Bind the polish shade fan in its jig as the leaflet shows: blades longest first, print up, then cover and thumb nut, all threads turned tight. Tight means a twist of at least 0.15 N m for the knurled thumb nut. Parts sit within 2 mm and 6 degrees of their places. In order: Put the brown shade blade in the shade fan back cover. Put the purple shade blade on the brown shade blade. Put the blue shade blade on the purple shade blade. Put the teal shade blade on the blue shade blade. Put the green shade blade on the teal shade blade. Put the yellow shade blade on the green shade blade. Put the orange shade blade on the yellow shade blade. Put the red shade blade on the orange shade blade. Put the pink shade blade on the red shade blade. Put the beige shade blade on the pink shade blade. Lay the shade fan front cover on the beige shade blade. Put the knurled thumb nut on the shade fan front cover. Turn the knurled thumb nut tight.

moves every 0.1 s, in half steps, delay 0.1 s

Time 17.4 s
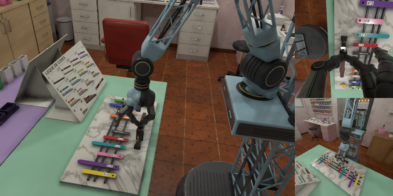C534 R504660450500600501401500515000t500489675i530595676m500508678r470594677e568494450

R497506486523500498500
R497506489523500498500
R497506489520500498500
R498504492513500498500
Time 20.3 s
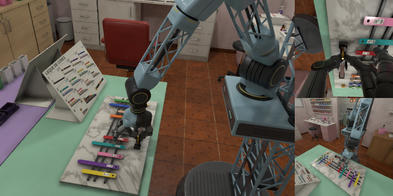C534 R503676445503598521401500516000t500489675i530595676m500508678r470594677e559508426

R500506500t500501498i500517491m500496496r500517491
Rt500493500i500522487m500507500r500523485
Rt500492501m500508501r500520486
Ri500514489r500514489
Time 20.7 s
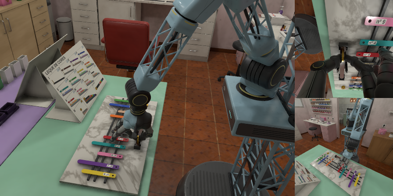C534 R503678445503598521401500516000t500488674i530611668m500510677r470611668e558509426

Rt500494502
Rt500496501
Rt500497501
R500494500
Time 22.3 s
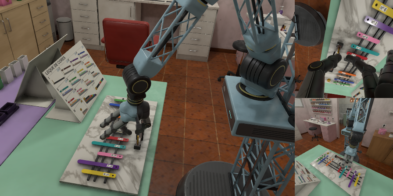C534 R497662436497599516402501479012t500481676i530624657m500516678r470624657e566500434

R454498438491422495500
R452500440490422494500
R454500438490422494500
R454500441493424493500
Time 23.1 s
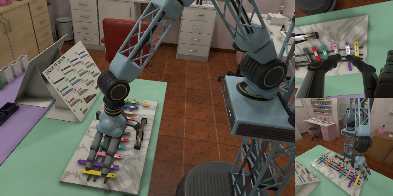C534 R479663412499600501469501405012t500481676i530624657m500516678r470624657e549507447

R489546484498482499500
R496552495
R500546500
R500534500
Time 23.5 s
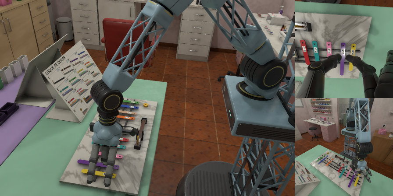C534 R477672408500600500484500401012t500481676i530624657m500516678r470624657e541515446

R500518500
R500508500500500500500
hold
hold
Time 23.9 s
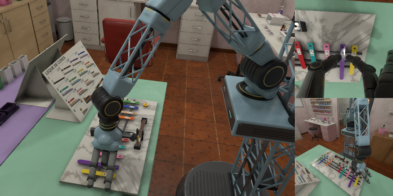C534 R477676408500600500484500401012t500481676i530624657m500516678r470624657e540516445

hold
hold
R499502502
R501506503
R500508504
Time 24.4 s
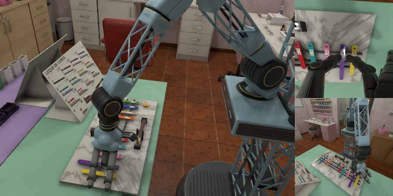C534 R476676408500600500484500401012t500481676i530624657m500516678r470624657e540516445

R501510503
R499510502
R500512500
R500512500
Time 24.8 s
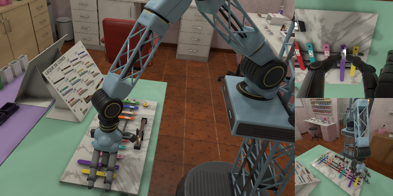C534 R477678409500600500484500401012t500481676i530624657m500516678r470624657e539518445

R500512500
R500512500
R500512500
R500500500
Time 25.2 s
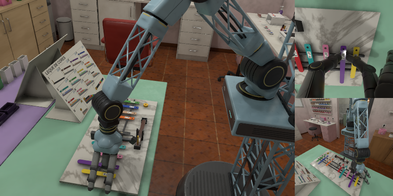C534 R476680409500600500484500401011t500482676i530624657m500516678r470624657e538519444

hold
Rt500499500
hold
hold
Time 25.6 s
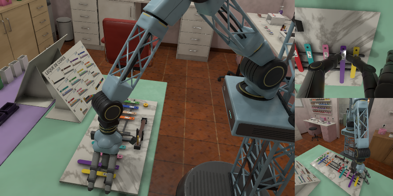C534 R476680409500600500484500401011t500482676i530624657m500516678r470624657e538519444

hold
Rt500503500m500497500
R500502500t500504500m500495500
Rt500504500m500495500
Rt500504500m500495500
Rt500505500m500495500
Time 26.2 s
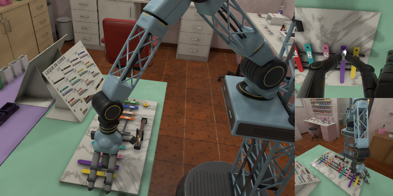C534 R476680409500600500484500401005t500484676i530624657m500512678r470624657e538519444

Rm500495500
Rt500505500
Rt500503499m500494498
Rt500510496i500495504m500483492r500495504
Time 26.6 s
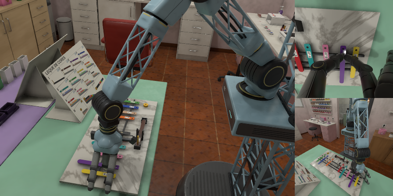C534 R476680409500600500484500401000t500488676i530624657m500509679r470624657e538519444

Rt500516492i500493506m500473485r500493506
Rt500518491i500492506m500471484r500492506
Ri500492506r500492506
R500502500i500492506r500492506
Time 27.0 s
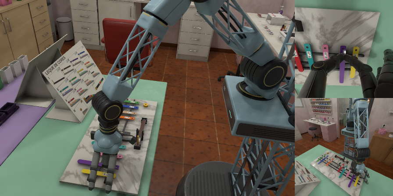C534 R476680409500600500484500401000t500489675i530617663m500508678r470617663e538519444

R500496500i500492505r500492505
R502488501i500492505r500492505
R502468504500502500500i500492505r500492505
R505448508500508500500i500492505r500492505
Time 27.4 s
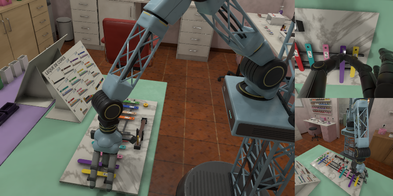C534 R477677409500600500484500401000t500489675i530606671m500508678r470606671e540517445

R511432516500518500500i500492505r500492505
R521430527500530500500i500493503r500494503
R527440540498544499500i500496502
R534458552498558499500i500497501
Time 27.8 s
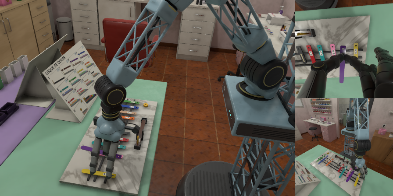C534 R479665413499600500469500405000t500489675i530597675m500508678r470598675e546510447

R540476560499568497500i500498501r500498501
R544490565501572498500r500497501
R545498568501574498500
R547502569500576500500i500499500
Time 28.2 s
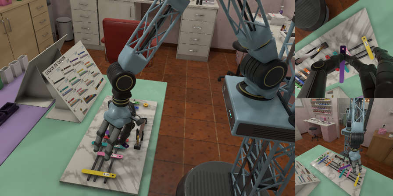C534 R489661426500600500424500435000t500489675i530595676m500508678r470594676e557501450

R545500568500576500500
R545500568501576498500
R543500564501572498500
R539500559500564500500
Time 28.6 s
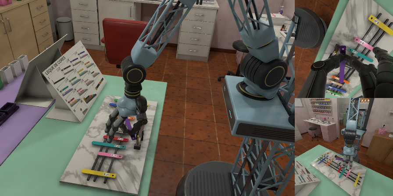C534 R498661440500600500401500483000t500489675i530594676m500508678r470594677e563496450

R532498548500552500500
R525500536501540498500
R515502521501526498500
R507502511500514500500
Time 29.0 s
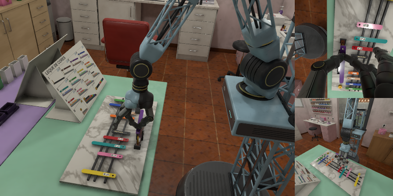C534 R503661447500600500401500512000t500489675i530594676m500508678r470594677e566494451

hold
R501500503
hold
hold
hold
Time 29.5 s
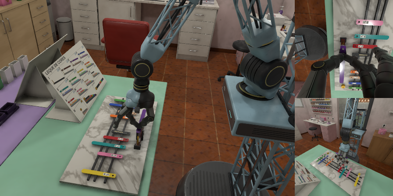C534 R503661448500600500401500516000t500489675i530594676m500508678r470594677e567494451

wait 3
R499506494
R500512488
R498516487
R499514490
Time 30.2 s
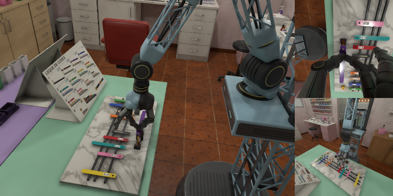C534 R503663447500600500401500515000t500489675i530594676m500508678r470594677e565495450

R499512494
R499512497
R499508497
R501506498
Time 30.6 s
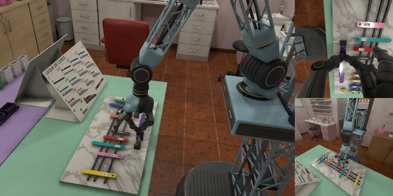C534 R503665446500600500401500515000t500489675i530594676m500508678r470594677e563497449

R501506498
R500512500
R499518502
R500524500
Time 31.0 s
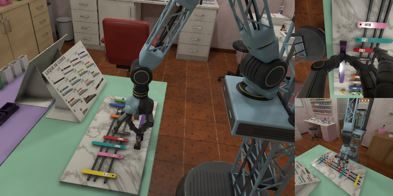C534 R503668446500600500401500515000t500489675i530594676m500508678r470594677e561498449

R502532501
R500536500
R499534502
R500530500r500501500
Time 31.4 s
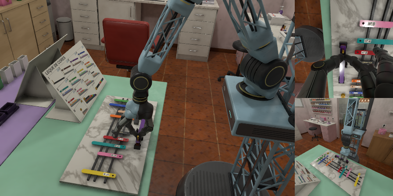C534 R503674446500600500401500515000t500489675i530594676m500508678r470594677e557501448

R500518500500500500500t500512494i500508496m500480489r500508496
Rt500501498i500517491m500496496r500517491
R500502500t500493500i500525485m500508499r500522486
Rt500493501i500517489m500509501r500520486
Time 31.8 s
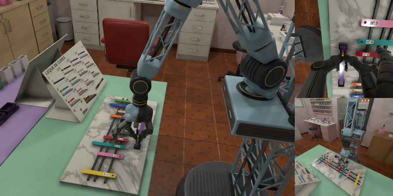C534 R503677446500600500401500516000t500488675i530606670m500508677r470606671e554503448

Rt500493501i500513489m500507501r500515489
Rt500494502m500504501
Rt500495501
hold
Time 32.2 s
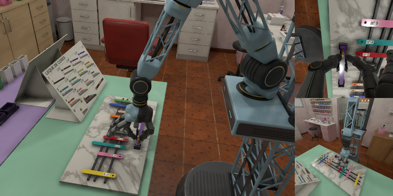C534 R503677446500600500401500516011t500482676i530623658m500516678r470624657e554503448

Ri500501500
Rt500501500
hold
hold
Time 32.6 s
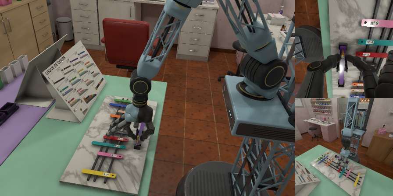C534 R503677446500600500401500515013t500480676i530625657m500516678r470625657e554503448

hold
R500498500
R500490500
R500478500
R502456501
